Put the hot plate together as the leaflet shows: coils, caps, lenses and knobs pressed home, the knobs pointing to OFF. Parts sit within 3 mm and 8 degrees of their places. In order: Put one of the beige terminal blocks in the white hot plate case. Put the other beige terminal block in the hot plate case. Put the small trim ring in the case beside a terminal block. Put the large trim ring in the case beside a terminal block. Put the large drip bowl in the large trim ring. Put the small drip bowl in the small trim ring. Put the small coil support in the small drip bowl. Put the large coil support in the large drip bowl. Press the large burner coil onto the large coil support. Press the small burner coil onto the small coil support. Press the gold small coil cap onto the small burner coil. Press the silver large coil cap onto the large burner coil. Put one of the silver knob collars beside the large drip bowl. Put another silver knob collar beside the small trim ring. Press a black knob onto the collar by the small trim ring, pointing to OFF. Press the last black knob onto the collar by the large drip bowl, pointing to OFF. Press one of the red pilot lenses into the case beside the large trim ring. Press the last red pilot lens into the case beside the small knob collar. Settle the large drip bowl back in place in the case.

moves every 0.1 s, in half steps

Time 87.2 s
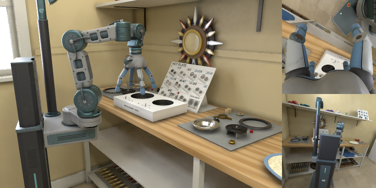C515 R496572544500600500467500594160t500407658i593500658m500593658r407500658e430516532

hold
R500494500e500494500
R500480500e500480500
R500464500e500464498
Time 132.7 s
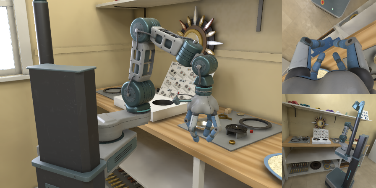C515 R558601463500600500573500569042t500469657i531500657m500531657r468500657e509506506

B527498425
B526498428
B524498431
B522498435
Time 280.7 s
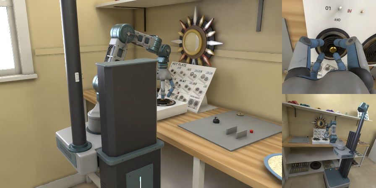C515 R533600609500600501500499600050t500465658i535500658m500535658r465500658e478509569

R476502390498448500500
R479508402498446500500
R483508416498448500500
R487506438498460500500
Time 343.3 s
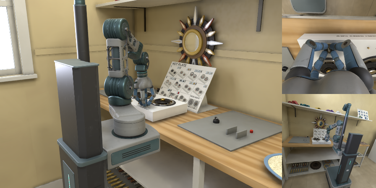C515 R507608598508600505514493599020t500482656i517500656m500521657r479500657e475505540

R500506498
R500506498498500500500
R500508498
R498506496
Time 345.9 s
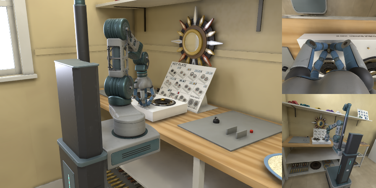C515 R507609598508600504514495599020t500482656i517500656m500521657r480500657e476505541

R502502502
R500504500
R500506500
hold
R502504502
R506502502
hold
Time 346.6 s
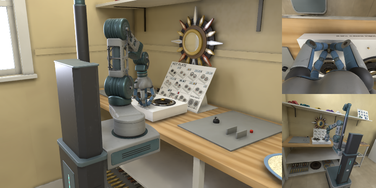C515 R507609598508600504514495599020t500482656i517500656m500521657r480500657e476505541

R506500502
R506498500
R504500500
R504502498
R502504498
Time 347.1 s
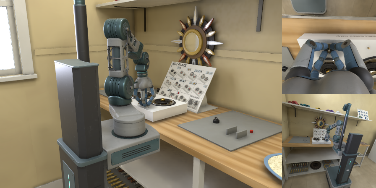C515 R507609598508600505514494599020t500482656i517500656m500521657r480500657e476505541

R502506500
R502508500
R504506498
R508504496
hold
R502504500
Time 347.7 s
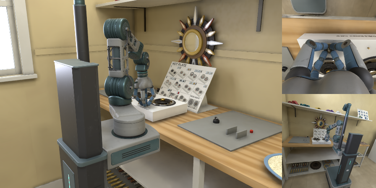C515 R507609598507600505514494599020t500482656i517500656m500521657r480500657e476505540

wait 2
R500504500
hold
R502504498
R504502496
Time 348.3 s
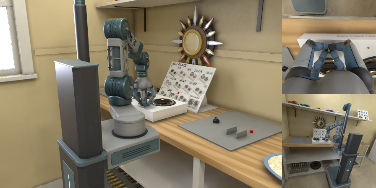C515 R507609598508600505514494599020t500482656i517500656m500521657r480500657e476505541

R504502494
R504500492
R504498494
R502500498
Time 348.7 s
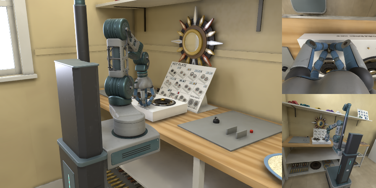C515 R507608598508600505514494599020t500482656i517500656m500521657r480500657e476505540

R502502498
R502506498
R500508498
R502508498
R502506496
R500504494
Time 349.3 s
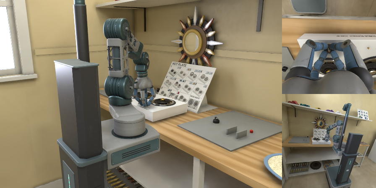C515 R507609598508600505514494599020t500482656i517500656m500521657r480500657e476505540

R500504492
R500502490
R498500492
R498502496
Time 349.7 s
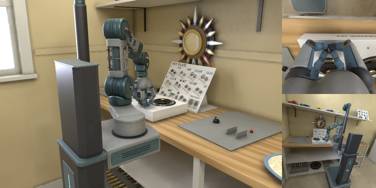C515 R507609598508600505514494599020t500482656i517500656m500521658r480500657e475505539

hold
R500504498
R500506498
hold
R498506496
R496504496
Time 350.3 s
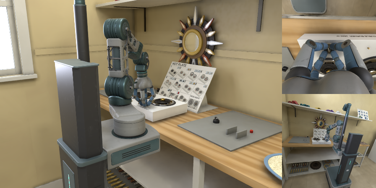C515 R507609598508600505514494599020t500482656i517500656m500521657r479500657e476505540

R494502494
hold
R494500496
R496500498
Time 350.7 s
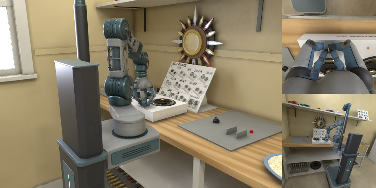C515 R507608598508600505515494599020t500482656i517500656m500521657r479500657e475505540

R498504500
hold
R498506498
R498508498
R496506500
R494504502
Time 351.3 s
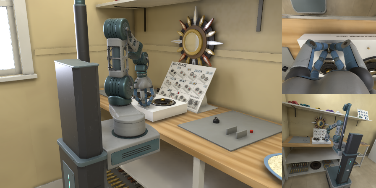C515 R507609598508600505515494599020t500482656i517500656m500521657r479500657e476505540

R494504500
R494500500
R496500502
R498502502
R498504502
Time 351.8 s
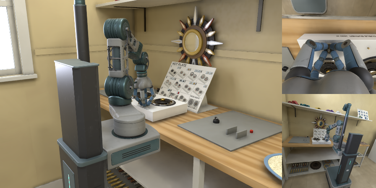C515 R507609598508600504515494599020t500482656i517500656m500521657r479500657e476505540

hold
R500506500
R500506502
R498504504
R498502506
R500500504
R500498506
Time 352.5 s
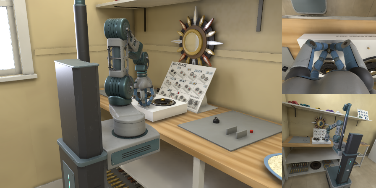C515 R507609598508600504515495599020t500482656i517500656m500521657r480500657e476505541

R500500504
R500502502
R500504500
R500506500
R500508502
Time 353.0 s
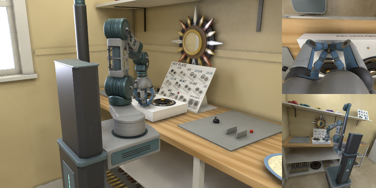C515 R507609598508600504514494599020t500482656i517500656m500521657r479500657e476505541

R502506502
R504504504
R506502504
hold
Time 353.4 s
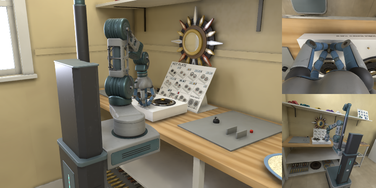C515 R507609598507600504514495599020t500482656i517500656m500521657r480500657e476505541

R506500502
R504500502
R502502500
hold
R500504500
R502506500
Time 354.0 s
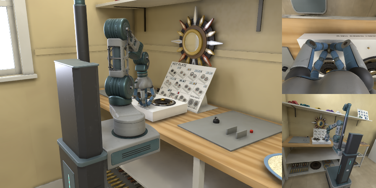C515 R507609598508600504514494599020t500482656i517500656m500521657r480500657e476505541

hold
R506504500
R508502498
R504502500
R502502500
R500504500
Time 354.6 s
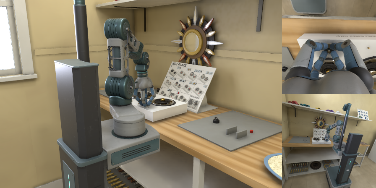C515 R507609598508600504514495599020t500482656i517500656m500521657r480500657e476505541

hold
R500506500
R502506500
R504504498
R504502496
R506502494
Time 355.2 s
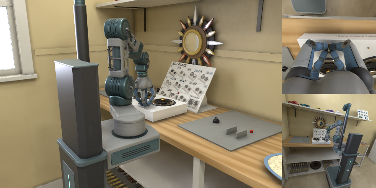C515 R507609598508600505514494599020t500482656i517500656m500521657r480500657e476505540

R506500494
R502500498
R502502498
R500504498
R500506498
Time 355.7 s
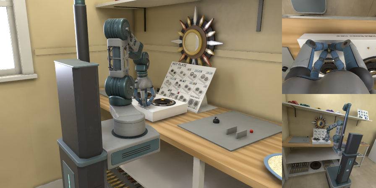C515 R507609598508600505514494599020t500482656i517500656m500521657r480500657e476505540

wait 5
R500500500
hold
hold
hold
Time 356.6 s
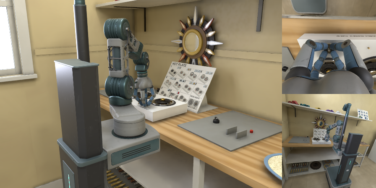C515 R507609598508600504514494599020t500482656i517500656m500521657r480500657e476505540

Rt500515491i477500485m500473483r526500484
Rt500506496i489500493m500485491r514500492
Rt500492500i506500500m500502498r497500499
Rt500486502i515500502m500511500r488500501
Rt500484502i517500502m500513501r486500501
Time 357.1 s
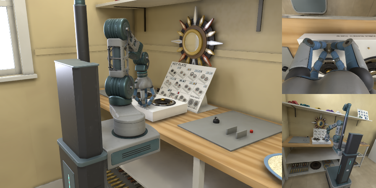C515 R507609598508600504514494599034t500473657i525500656m500526656r474500657e476505540

Rt500491502i512500502r489500502
Rt500497500m500504500r496500500
Ri501500500m500501500
Rt500501500
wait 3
R506482498
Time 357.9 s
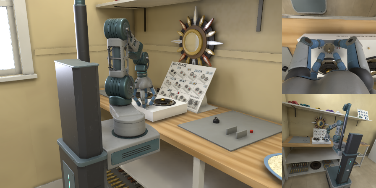C515 R507609598508600504514494599046t500468658i533500657m500533657r468500657e476505540

R518464494500502500500t500501500
R558462481500510500500t500505498i494500498m500494498r505500498
R602474469498520502500t500501500i499500500m500499500r500500501
R627490460498524504500t500504498i494500498m500494498r506500498
